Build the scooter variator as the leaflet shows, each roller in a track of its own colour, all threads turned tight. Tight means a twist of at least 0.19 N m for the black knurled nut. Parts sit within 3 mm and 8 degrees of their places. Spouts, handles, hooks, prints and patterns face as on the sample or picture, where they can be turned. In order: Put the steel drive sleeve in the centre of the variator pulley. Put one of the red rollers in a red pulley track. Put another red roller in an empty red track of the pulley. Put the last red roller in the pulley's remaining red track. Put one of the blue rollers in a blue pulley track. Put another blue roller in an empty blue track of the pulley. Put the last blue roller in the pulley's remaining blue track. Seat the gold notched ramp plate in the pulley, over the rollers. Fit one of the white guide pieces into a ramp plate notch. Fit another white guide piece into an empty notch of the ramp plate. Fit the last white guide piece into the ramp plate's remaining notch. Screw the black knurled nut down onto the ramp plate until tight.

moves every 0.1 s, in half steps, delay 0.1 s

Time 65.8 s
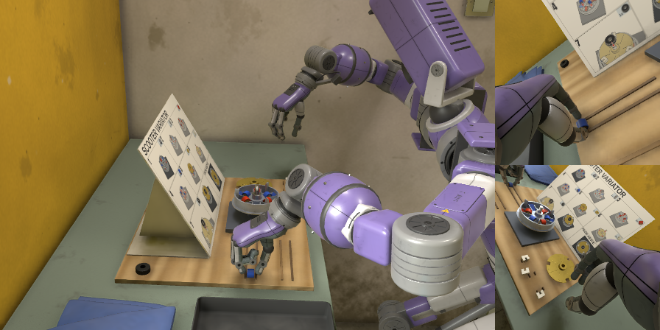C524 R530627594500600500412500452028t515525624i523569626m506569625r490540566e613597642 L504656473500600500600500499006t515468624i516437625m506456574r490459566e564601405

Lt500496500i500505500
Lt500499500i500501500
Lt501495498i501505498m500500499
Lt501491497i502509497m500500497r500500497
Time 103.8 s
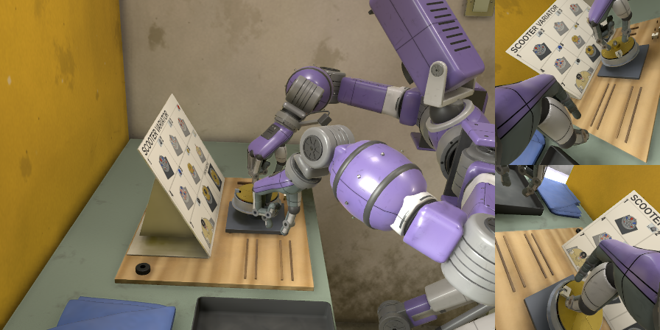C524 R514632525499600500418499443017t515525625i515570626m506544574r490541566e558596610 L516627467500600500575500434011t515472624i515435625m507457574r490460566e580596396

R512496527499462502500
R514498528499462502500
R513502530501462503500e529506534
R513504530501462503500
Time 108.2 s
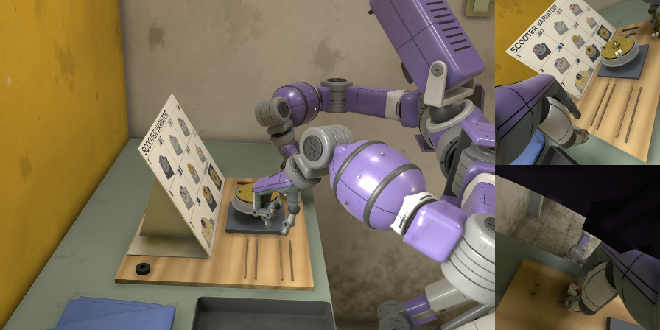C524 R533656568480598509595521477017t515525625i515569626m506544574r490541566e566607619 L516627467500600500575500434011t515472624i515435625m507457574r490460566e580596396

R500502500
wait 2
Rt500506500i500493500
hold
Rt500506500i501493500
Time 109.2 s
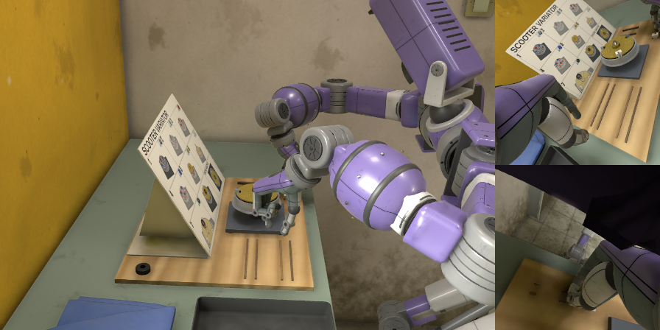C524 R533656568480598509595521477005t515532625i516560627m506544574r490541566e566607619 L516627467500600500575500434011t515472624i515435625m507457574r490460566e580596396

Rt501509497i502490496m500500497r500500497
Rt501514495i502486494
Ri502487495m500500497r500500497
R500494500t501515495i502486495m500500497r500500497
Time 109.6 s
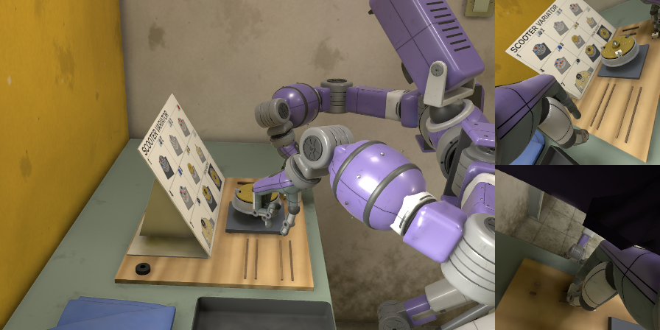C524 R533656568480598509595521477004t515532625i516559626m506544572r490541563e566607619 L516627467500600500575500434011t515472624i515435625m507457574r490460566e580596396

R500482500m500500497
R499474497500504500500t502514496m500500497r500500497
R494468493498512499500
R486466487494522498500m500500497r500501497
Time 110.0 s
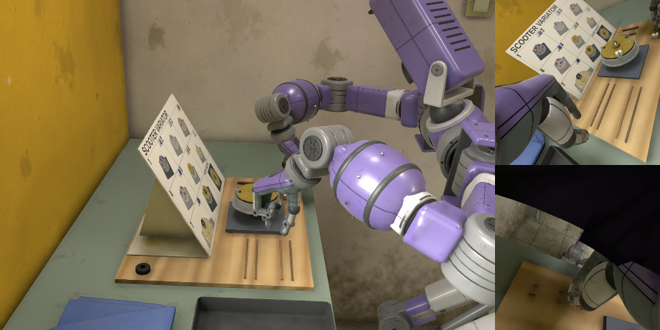C524 R533651567481598509594521473004t515532624i516559626m507544568r490541560e566605619 L516627467500600500575500434011t515472624i515435625m507457574r490460566e580596396

R478462480492530499500
R470462472492534499500e488482488
R466462468493536497500m500500497r500501498e485482485
R465466465493536497500e484486482
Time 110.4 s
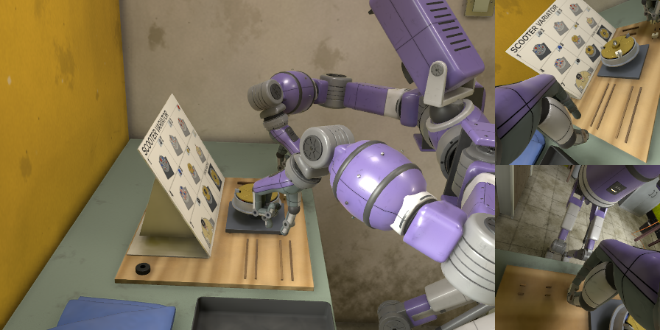C524 R527643562485599508585517450004t515532624i516559626m507544566r490542558e563601616 L516627467500600500575500434011t515472624i515435625m507457574r490460566e580596396

R463470465492534499500
R463472465492534499500m500501498r500501499
R461476464493534497500
R459476463493536497500
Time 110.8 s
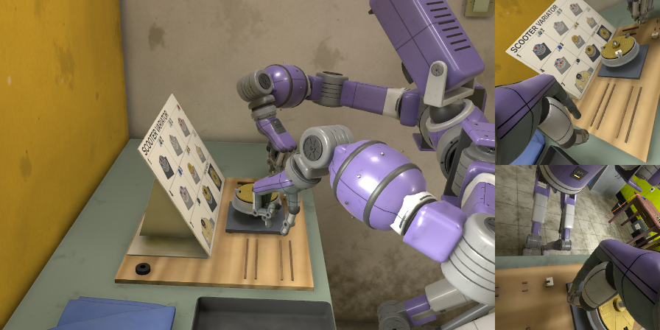C524 R518636553490599506566511426005t515532624i516559626m507545563r490543556e559600612 L516627467500600500575500434011t515472624i515435625m507457574r490460566e580596396

R460478461494536498500
R460480461494534498500
R460482461494534498500e487488479
R460484461494536498500e487486479
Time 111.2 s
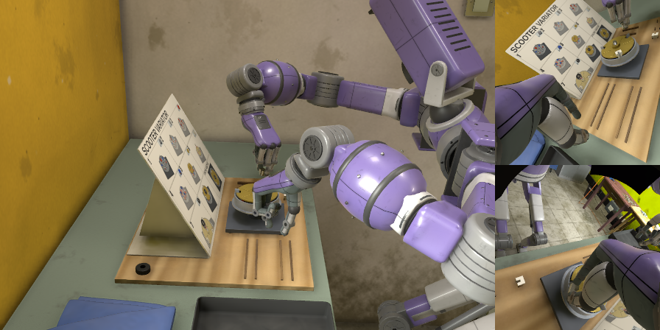C524 R510632545493600504547507412005t515532624i516559626m507545563r490543556e555598606 L516627467500600500575500434011t515472624i515435625m507457574r490460566e580596396

R460486461494536498500
R458492460494536498500
R457496462494536498500
R464504467497534497500
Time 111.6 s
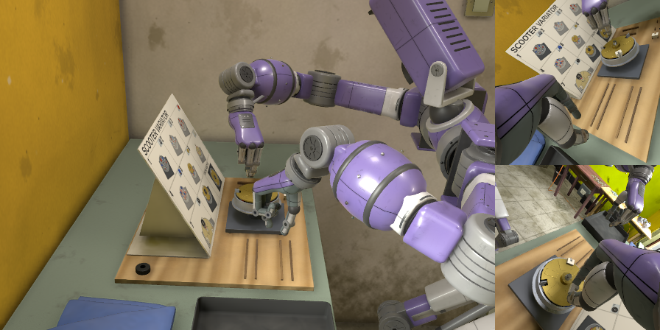C524 R501630537497600502522502402005t515532624i516559626m507545563r490543556e552596601 L516627467500600500575500434011t515472624i515435625m507457574r490460566e580596396

R474512474497534497500
R485516485497532497500
R493516495497526497500
R498510499498518499500
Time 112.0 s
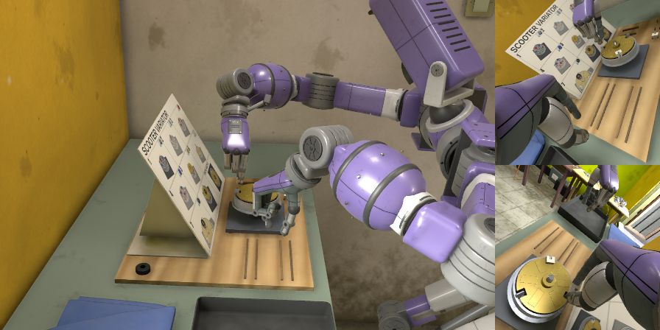C524 R497633533500600500499500400005t515532624i516559626m507545563r490543556e552598600 L516627467500600500575500434011t515472624i515435625m507457574r490460566e580596396

hold
hold
hold
R499506497500504500500e503494503
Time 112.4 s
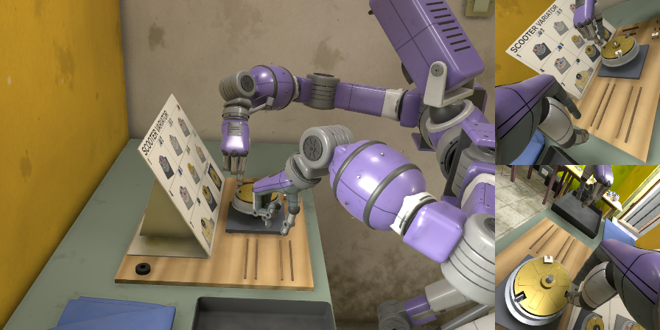C524 R497634533500600500495500400005t515532624i516559626m507545563r490543556e552598601 L516627467500600500575500434011t515472624i515435625m507457574r490460566e580596396

R500512496500510500500t503515496
R501512498
R500510500
R497508501
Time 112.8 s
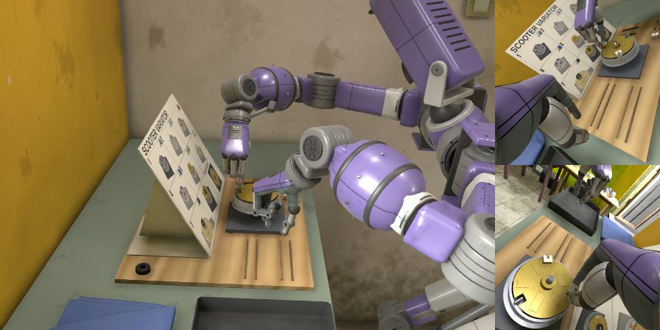C524 R497636532500600500491500400005t516532625i516559626m507545563r490543556e553598602 L516627467500600500575500434011t515472624i515435625m507457574r490460566e580596396

R498506499
R500506500
R500508500
R500508500
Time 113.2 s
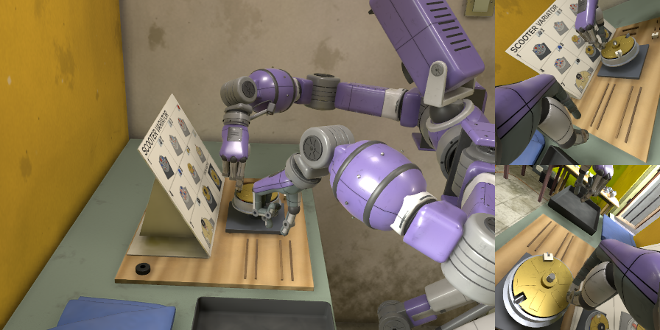C524 R497637532500600500491500400005t516532625i516559626m507545563r490543556e553599602 L516627467500600500575500434011t515472624i515435625m507457574r490460566e580596396

R500508500
hold
hold
hold
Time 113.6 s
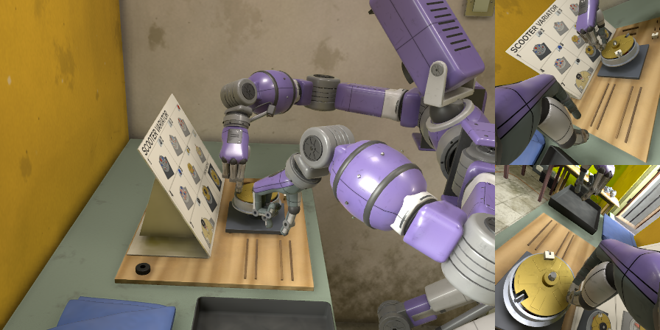C524 R497638532500600500491500400005t516532625i516559626m507545563r490543556e553599602 L516627467500600500575500434011t515472624i515435625m507457574r490460566e580596396

Rt501508498i501493498
Rt500501500i500499500
Rt500499500i500501500
Rt500498500i500502500
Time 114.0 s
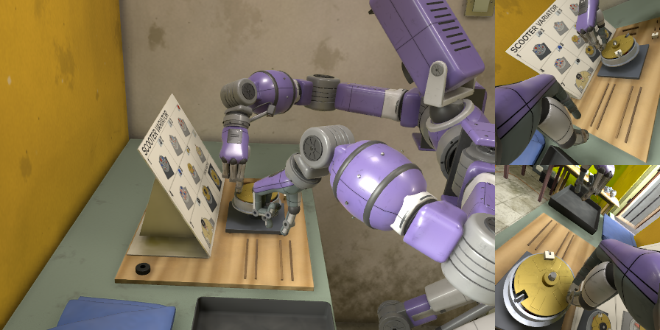C524 R497638532500600500491500400007t516531625i516560626m507545563r490543556e553599602 L516627467500600500575500434011t515472624i515435625m507457574r490460566e580596396

Rt500498500i500502500
Rt500498500i499503500
Rt500493499i499508499m500499504r500498504
Rt499494499r500499505
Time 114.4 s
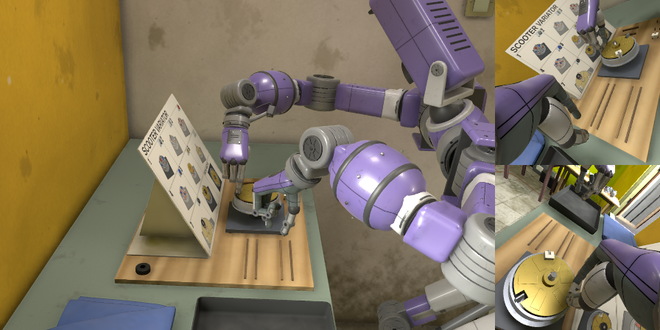C524 R497638532500600500491500400011t516528625i515563626m507545563r490543556e553600602 L516627467500600500575500434011t515472624i515435625m507457574r490460566e580596396

Rt500496500i500506500m500499508r500499505
Rm500500505r500499505
R500496500t500501500r500499505
R500486500m500500502r500499504
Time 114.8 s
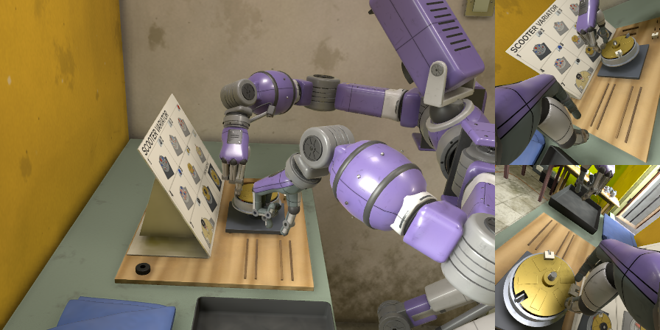C524 R497638532500600500491500400018t516524625i515570626m507544570r490541563e553600602 L516627467500600500575500434011t515472624i515435625m507457574r490460566e580596396

R500480500m500500502
R502482501
R502486501m499500502
Rm499500502
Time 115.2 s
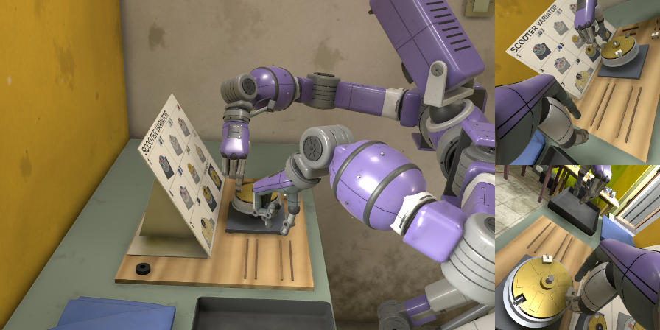C524 R497635532500600500491500400017t516525624i515570626m507544572r490541565e553598602 L516627467500600500575500434011t515472624i515435625m507457574r490460566e580596396

hold
hold
Rt500505500i500494500m500500501
R500500500500498500500
Ri500494500
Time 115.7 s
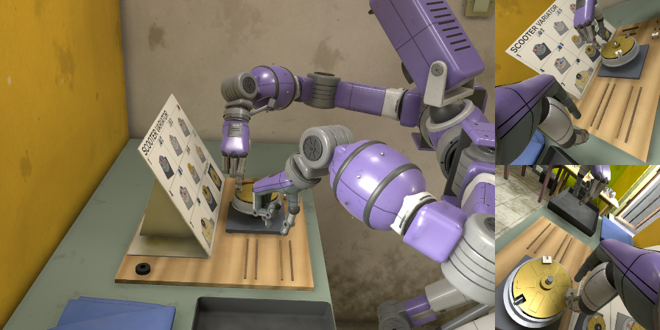C524 R497634532500600500491500400012t516528624i516566626m506543574r490541565e553598602 L516627467500600500575500434011t515472624i515435625m507457574r490460566e580596396

Rt499504500i500493500
Rt499504500i500494500
Ri500493500
Rt500504500i501493500
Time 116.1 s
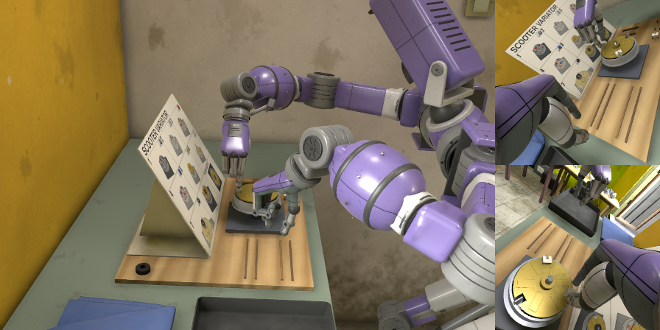C524 R497634532500600500492500400004t515532624i516559626m506544574r490541565e553598602 L516627467500600500575500434011t515472624i515435625m507457574r490460566e580596396

Rt500504500i501493500
Rt500504500i501494499
Rt500505500
Rt500505500
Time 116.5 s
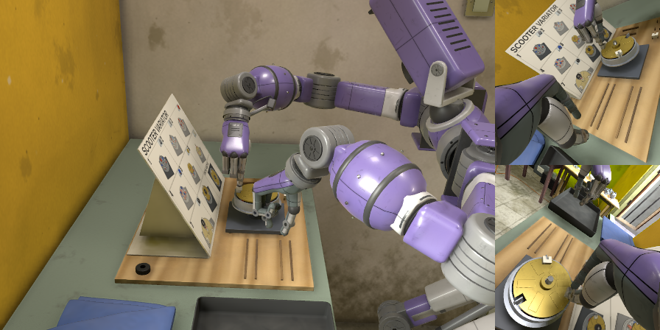C524 R497634532500600500492500400000t515537624i517551625m506544574r490541565e553598602 L516627467500600500575500434011t515472624i515435625m507457574r490460566e580596396

Rt500505500i500499500
R498504499i500499500
R496510498500502500500t501505498i501494498m500500499
R498514499t501510496i502489496m500500497r500500497
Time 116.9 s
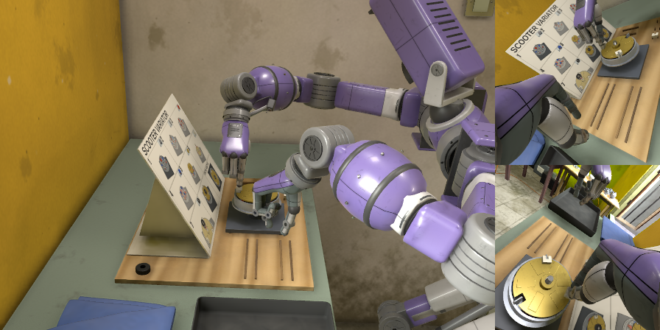C524 R497635532500600500491500400000t515540625i517552626m506544574r490541565e552598602 L516627467500600500575500434011t515472624i515435625m507457574r490460566e580596396

R500516500t501509497i502491497
R500518500t500505499i500495499m500500497r500500497
R500524500t501509497i501491497m500500497r500500497
R500530500t501512496i501488496m500500497
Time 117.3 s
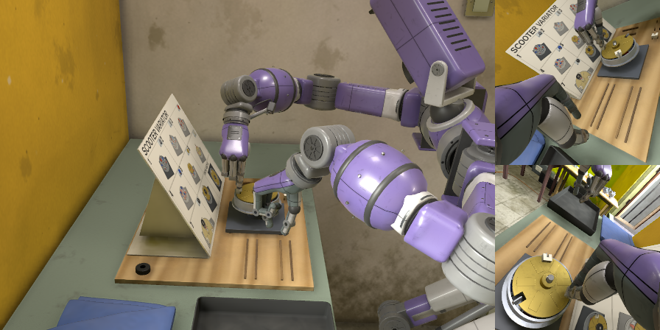C524 R497636532499600500490500400000t515540624i517550625m506544570r490541562e553599602 L516627467499600500575500434011t515472624i515435625m507457574r490460566e580596396

R499536502t501509497i501493497m500500497r500500497
R499542502t502513496i502490496m500500497r500501497
R499546502i502488495m501500497
Rm501500497r500501498
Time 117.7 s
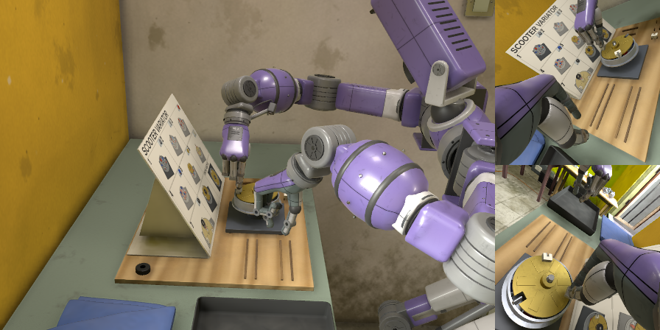C524 R497636532499600500490500400000t515540624i517550625m506544566r490542558e553600602 L516627467499600500575500434011t515472624i515435625m507457574r490460566e580596396

Rm500500497r500501498
Rm500501498
Rm500501498
Rr500501499
R499536502
R499524502e501504503
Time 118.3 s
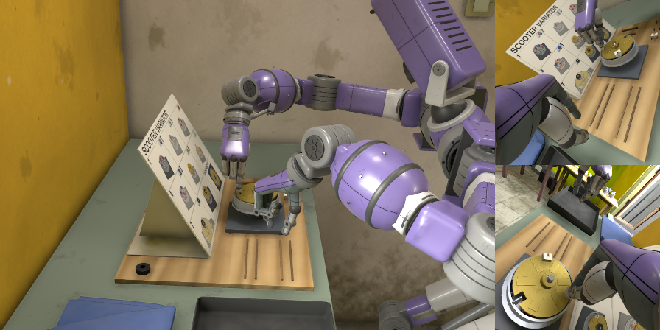C524 R497636532499600500490500400000t515540624i517550625m507545563r490543556e552600602 L516627467499600500575500434011t515472624i515435625m507457574r490460566e580596396

R499512502e501498503
R500498500499500497500e500496500
R500486500
R500478500
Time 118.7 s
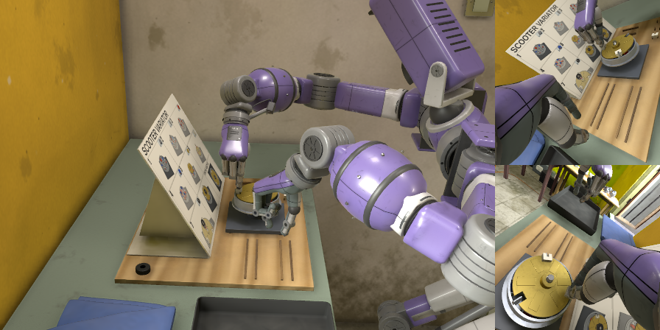C524 R497636532500600500491500400000t514541624i517550625m507545563r490543556e552598602 L516627467500600500575500434011t515472624i515435625m507457574r490460566e580596396

R502484501i502488496
R500494500
hold
hold
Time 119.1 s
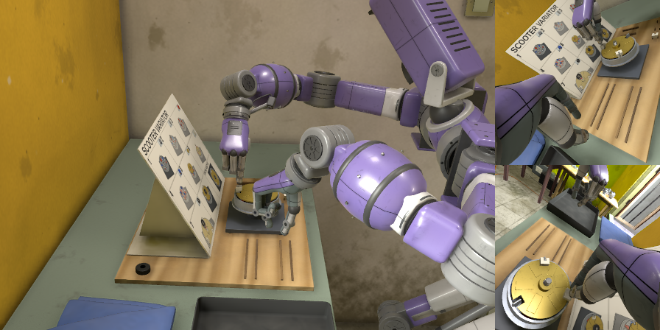C524 R497633532500600500490500400000t514541624i517551625m507545563r490543556e552597602 L516627467500600500575500434011t515472624i515435625m507457574r490460566e580596396

Ri502489496
Rt502511496
Ri502490496
Rt501503499i501498499m500500501r500499501
Ri501497499m500499504r500498503
R500504500t501504498r500498504
R502512501m500499504
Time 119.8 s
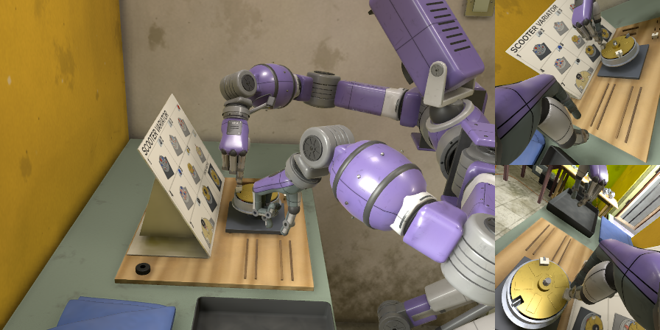C524 R497633532500600500491500400000t515540624i518552626m507544565r490542558e552597602 L516627467500600500575500434011t515472624i515435625m507457574r490460566e580596396

R502520501r500500502
R500518500t500504499
R500514500
R500514500t501507498i501493498
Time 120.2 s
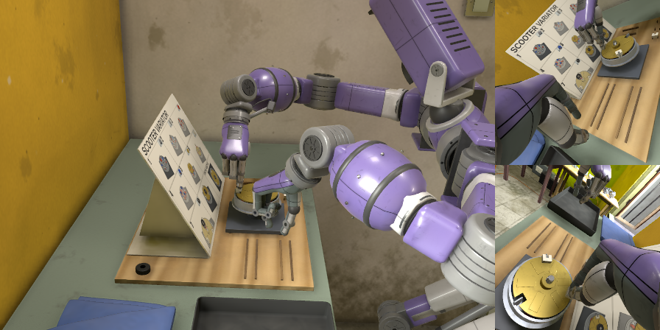C524 R497636532500600500491500400000t515540624i518551626m507543568r490541560e553599602 L516627467500600500575500434011t515472624i515435625m507457574r490460566e580596396

R498514499t501512496i501489496m500501499r500500499
R499516497m500500497r500501498
R499516497i501489496r500501497
R499520497t501513496m500500497
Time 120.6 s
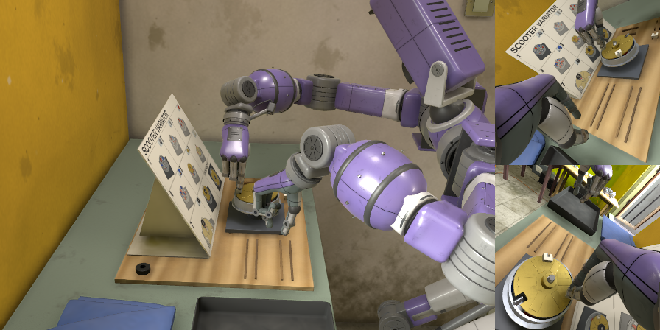C524 R497637532500600500490500400000t515540624i517550625m507544566r490542558e553599602 L516627467499600500575500434011t515472624i515435625m507457574r490460566e580596396

R499526497500500500500i501489496m500501498r500501498
R498530499t501510497i501492497
R497534501t501509498i501494498m500500501r500500501
R497538501t501510497i501493497m500500502r500499502
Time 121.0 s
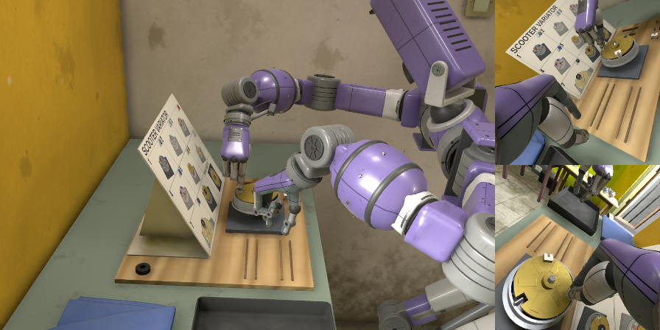C524 R497637532499600500490500400000t515540624i517549625m507545564r490543557e553600602 L516627467499600500575500434011t515472624i515435625m507457574r490460566e580596396

R497538501t502513496i502489496m500500501r500499501
Rm500500499r500500499
Rm500500498
Rr500501498
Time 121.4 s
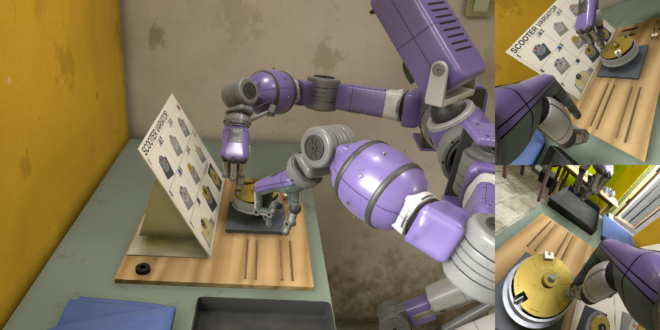C524 R497638532499600500490500400000t515541624i519550625m507544564r490543557e553600602 L516627467499600500575500434011t515472624i515435625m507457574r490460566e580596396

Rt501510497i500491496r500500499
hold
Rt501506498i499495498m500500502r500499502
Rt500503499i499500500m500499505r500499504
Rt500503499m500499507r500498506
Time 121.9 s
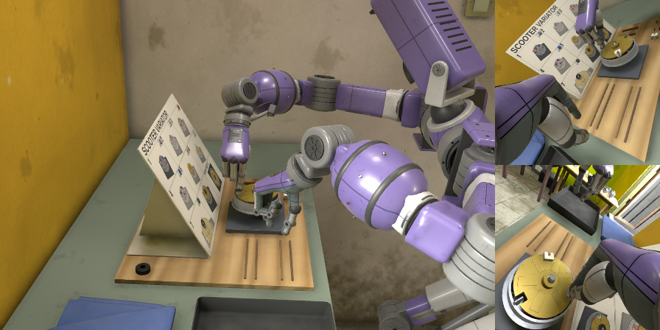C524 R497637532499600500490500400000t514540624i517550625m507544565r490542558e553600602 L516627467499600500575500434011t515472624i515435625m507457574r490460566e580596396

Rt501505498i501498499r500499505
Rt501512496i502489496m500500501r500500501
R498532499t501511496i502490496m500501498r500501498
R500524500t501502498i501500499m500500499r500500499
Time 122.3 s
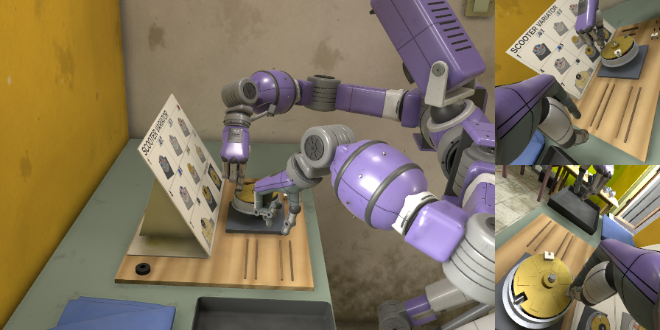C524 R497638532499600500490500400000t514540624i517550625m507544569r490541561e553600602 L516627467499600500575500434011t515472624i515435625m507457574r490460566e580596396

R498510499t500488500i499516502m500500504r500499503
R497488501t500481500i498523502m499500506r500499505e500488500
R501468503500502500500t500480501i498523502r500499505e503478503
R507462505499510502500t500488500i498516499e506478511
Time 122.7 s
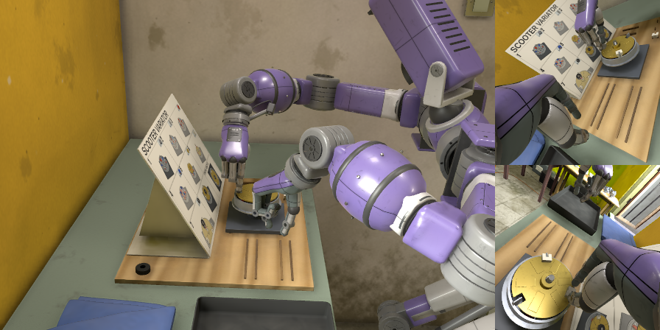C524 R497634532500600500490500401016t514525624i516568628m506544574r490540565e553598602 L516627467500600500575500434011t515472624i515435625m507457574r490460566e580596396

R511472509500520500500t500497500i499504498e516482524
R520482519500530500500t500501500e525482539
R528488525498534499500t500502500
R535494530498536499500
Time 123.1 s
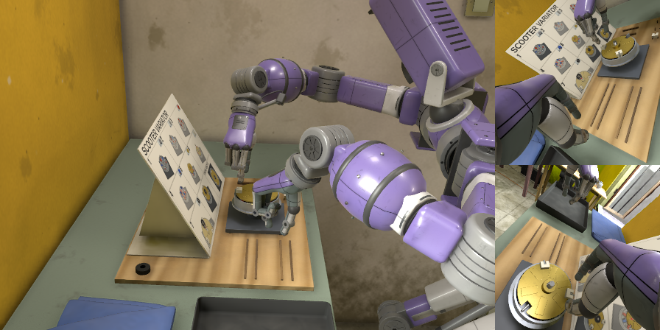C524 R501630536500600500470500405021t514522624i516571626m506544574r490540566e558594610 L516627467500600500575500434011t515472624i515435625m507457574r490460566e580596396

R535498530500536500500
R533504529500534500500t500501501
R535508530500534500500
R535510530500536500500
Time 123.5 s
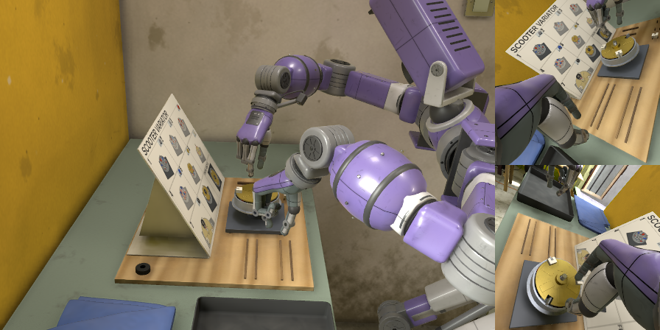C524 R509630542499600500446500416020t514523624i516571626m506544574r490540566e567592620 L516627467500600500575500434011t515472624i515435625m507457574r490460566e580596396

R533512529498536499500e542490535
R533514529498536499500
R534516527501534498500
R534518527501536498500
